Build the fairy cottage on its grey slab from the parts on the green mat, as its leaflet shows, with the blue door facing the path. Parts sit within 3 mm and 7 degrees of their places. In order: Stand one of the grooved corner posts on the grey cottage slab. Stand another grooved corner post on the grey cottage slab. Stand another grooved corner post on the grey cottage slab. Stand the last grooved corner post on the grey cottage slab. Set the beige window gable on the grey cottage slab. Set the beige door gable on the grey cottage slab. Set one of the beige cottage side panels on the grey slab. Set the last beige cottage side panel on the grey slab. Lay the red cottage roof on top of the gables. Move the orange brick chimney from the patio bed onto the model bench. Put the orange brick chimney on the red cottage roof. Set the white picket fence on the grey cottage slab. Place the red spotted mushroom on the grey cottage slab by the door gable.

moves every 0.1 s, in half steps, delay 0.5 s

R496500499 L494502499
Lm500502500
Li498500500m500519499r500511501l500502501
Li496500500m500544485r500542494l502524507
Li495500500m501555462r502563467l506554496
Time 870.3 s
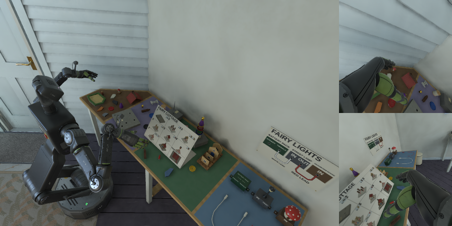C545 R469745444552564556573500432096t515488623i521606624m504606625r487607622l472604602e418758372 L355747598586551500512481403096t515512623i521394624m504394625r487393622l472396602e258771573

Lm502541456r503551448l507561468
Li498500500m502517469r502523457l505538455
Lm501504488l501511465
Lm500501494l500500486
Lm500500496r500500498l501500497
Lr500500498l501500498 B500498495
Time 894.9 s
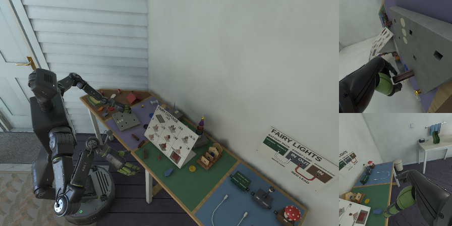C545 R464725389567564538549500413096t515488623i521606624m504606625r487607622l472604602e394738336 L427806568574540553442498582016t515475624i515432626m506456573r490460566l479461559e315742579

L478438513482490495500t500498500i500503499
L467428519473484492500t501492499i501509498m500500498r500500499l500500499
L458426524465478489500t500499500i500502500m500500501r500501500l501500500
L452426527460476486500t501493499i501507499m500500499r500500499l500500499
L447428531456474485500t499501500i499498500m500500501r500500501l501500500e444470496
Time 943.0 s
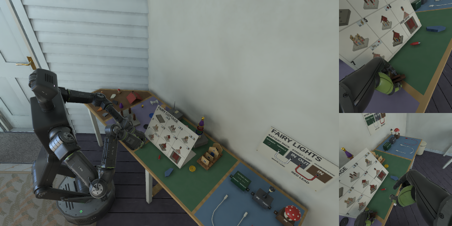C545 R467744435521579558580521443008t515530625i516563625m506544574r490540566l478539560e424744360 L462821483507595470403500476012t516472624i515435626m507455564r490458557l478459552e374755538

Lr500500502l500500502
Lr500500502
Lr500500502
L496498501r500500502
L496496501
L495484503
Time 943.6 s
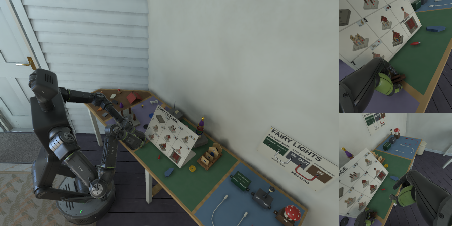C545 R467744435521579558580521443008t515530625i516563625m506544574r490540566l478539560e424744360 L462821483507595470403500476018t515476624i515430626m506456574r490459563l479461558e374755538

L495472507498500500500
L496456516492500499500
L496446528484500496500t500501500
L489452545471502494500
L483468558461502492500e462496553
L475490563457502490500e454504550
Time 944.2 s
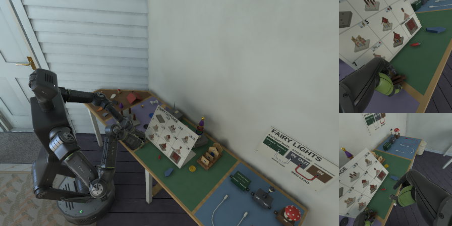C545 R467744435521579558580521443008t515530625i516563625m506544574r490540566l478539560e424744360 L462819484507595470403500476018t515476624i515429626m506456574r490459566l479461559e374754539

L466510556457502490500e454512540
L463520543465500491500e464514525
L468520526479498495500e480510511
L477514509488500498500
L488506500
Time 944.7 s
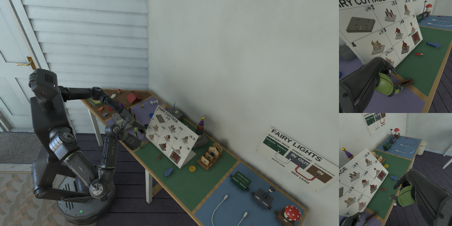C545 R467744435521579558580521443008t515530625i516563625m506544574r490540566l478539560e424744360 L461808493511585449403499477019t515477624i515429626m506456574r490459566l479461559e366751551

hold
hold
hold
hold
hold
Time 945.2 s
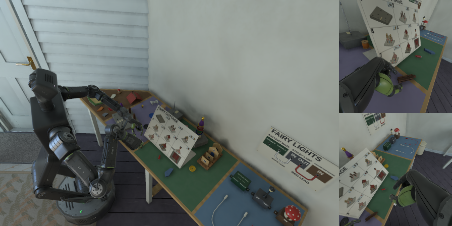C545 R467744435521579558580521443008t515530625i516563625m506544574r490540566l478539560e424744360 L454811501516570431403499477019t515477624i515429626m506456574r490459566l479461559e355754560

L501506492
L508514485500500498500
L513524478
L514534474
L510538475
L503536480
L498524488
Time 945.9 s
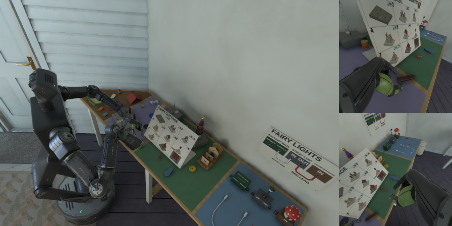C545 R467744435521579558580521443008t515530625i516563625m506544574r490540566l478539560e424744360 L455812500516571431403500478019t515477624i515429626m506456574r490459566l479461559e356754560

L497512493
L497504495
hold
hold
Lt500495500i500506500
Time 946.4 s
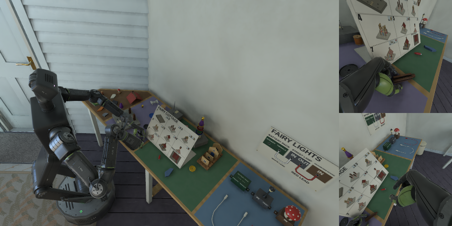C545 R467744435521579558580521443008t515530625i516563625m506544574r490540566l478539560e424744360 L459821495516570431403500478019t515477624i515429626m506456574r490459566l479461559e360759552

hold
Li500506500
Lt500496500i500507500
Lt499496500i500507500
Lt499496500i500507499
Lt500496500i501507499
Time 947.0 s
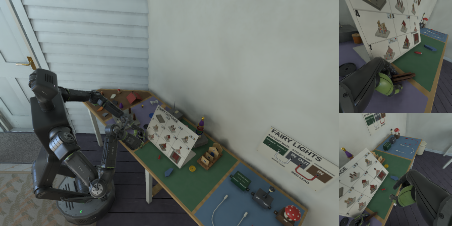C545 R467744435521579558580521443008t515530625i516563625m506544574r490540566l478539560e424744360 L459822494516570431403500478018t515476624i515430626m506456574r490459566l479461559e361760550

Lt500496499i501506498
Lt501488496i502513495m500500498r500500498l500499498
Lt501484495i502515494m500500497r500500497l501500497
Lt500490497i501509497l501499497
Lm500500497r500500497l501499497
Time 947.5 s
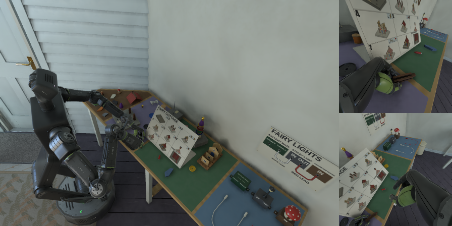C545 R467744435521579558580521443008t515530625i516563625m506544574r490540566l478539560e424744360 L459822494516570431403500477007t515470625i516440626m506456574r490459566l479461559e361760550

Lm500500497r500500497
Lm500500497l500500498
Lm500500497r500500497l500500498
hold
Lt501490497m500500497r500499497l500499498
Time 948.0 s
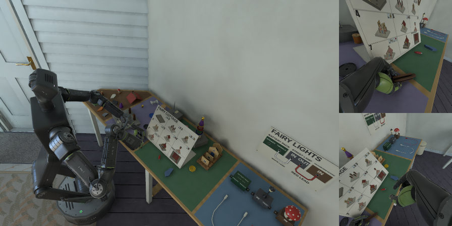C545 R467744435521579558580521443008t515530625i516563625m506544574r490540566l478539560e424744360 L459822494516571431403500477005t515470624i516443625m506456572r490459563l479461557e361760550

L494498499
L496498499m500500497r500499498
Lm500500497r500499498l500499499
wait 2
L494494497
L492486499502500498500
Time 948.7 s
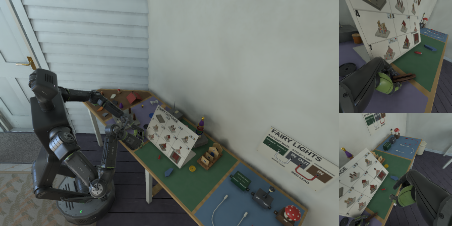C545 R467744435521579558580521443008t515530625i516563625m506544574r490540566l478539560e424744360 L459822494516570431403500478005t515469624i516442625m506456566r490459558l479459552e361760550

L491476507507504497500
L490466515511508495500
L484456528520514491500e507460523
L478450539530520488500
L472450551537526485500t502488497i502511496m500499500r499499500
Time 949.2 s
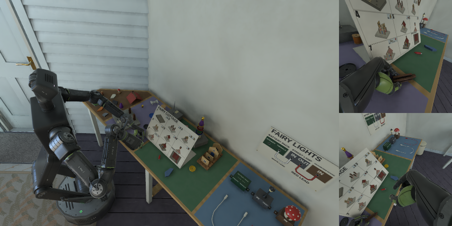C545 R467744435521579558580521443008t515530625i516563625m506544574r490540566l478539560e424744360 L460821494516571431403500478005t515469624i516442625m506456563r490458556l478458551e361760550

L465450558541528484500t502486496i502513495
L459452561543530484500t502484495i503515494
L455454558543530484500t502482494i503517493
L452460556543530484500t502480493i503518492e475444533
L450462555543530484500t502479493i503519492e476444529
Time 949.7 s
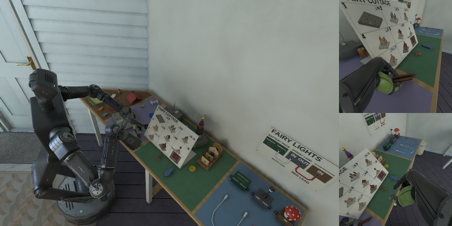C545 R467744435521579558580521443008t515530625i516563625m506544574r490540566l478539560e424744360 L457811502514581443401511491005t515469624i516442625m506456563r490458556l478458551e359751558

L448466553543532484500
L446472549543532484500
L445480545542530486500
L446484539542530486500
L447490533543530484500
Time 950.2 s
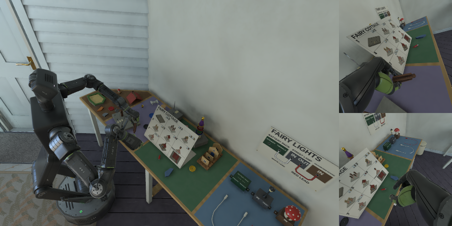C545 R467744435520579558580521443008t515530625i516563625m506544574r490540566l478539560e424744360 L447799520516595475406523525005t516469624i516443625m506455563r490457556l478458551e351737570

L450498525543530484500t502482494i503517494
L455510516543530484500t502484495i503515495
L461516506543530484500t501490497i501509497m500500499
L468522497538526487500t501492498i501509497
L475524492532522488500
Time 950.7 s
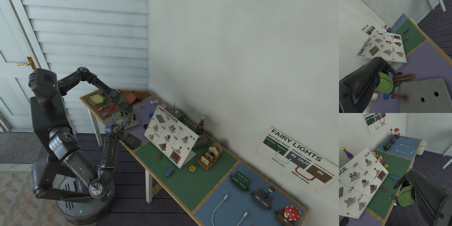C545 R467744435521579558580521443008t515530625i516563625m506544574r490540566l478539560e424743360 L434792533528596508421518559005t516469624i516443625m506455563r490457556l478458551e338726578

L483520491522514491500
L489514494513508494500
L492508497507504497500
hold
hold
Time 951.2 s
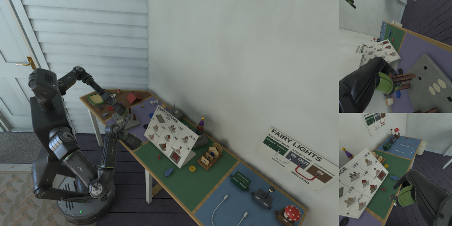C545 R467744435521579558580521443008t515530625i516563625m506544574r490540566l478539560e424743360 L424795536546582533442501581006t516469624i516442626m506455562r490457556l478458551e328727581

hold
hold
L498502500
hold
hold
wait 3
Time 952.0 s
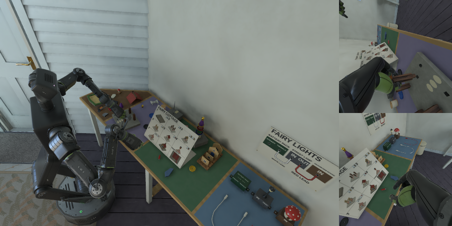C545 R467744435521579558580521443008t515530625i516563625m506544574r490540566l478539560e424743360 L423797535551577537446495584006t516469624i516442626m506455562r490457556l478458551e327730580

L496502501
hold
hold
L496502499
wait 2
L497506504500502500500
L499510506
L503514508500504502500
L505516509498504502500
L505514509498502502500
L499510506498502502500
L497504504
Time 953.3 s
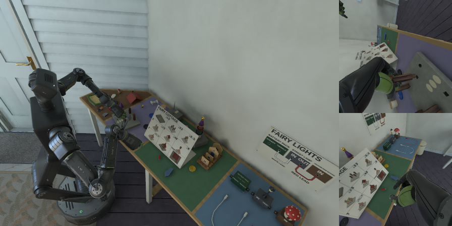C545 R467744435521579558580521443008t515530625i516563625m506544574r490540566l478539560e424743360 L423798536551577537447495585006t516469624i516442626m506455562r490457556l478458551e327730580

hold
hold
hold
L498502500
hold
